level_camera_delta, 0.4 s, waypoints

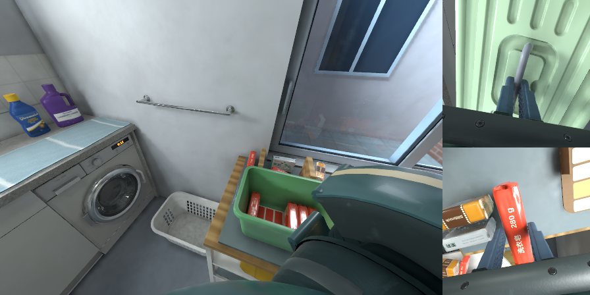R 724 445 211, 1 100 -1, 36 1 93, 36. L -602 308 -103, -20 97 14, 79 24 -56, 9. Base. Camera 608, 0 58 81, 100 0 0

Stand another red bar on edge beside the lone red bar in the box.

R432445554500522500490 L500499500500500500491 B500500500
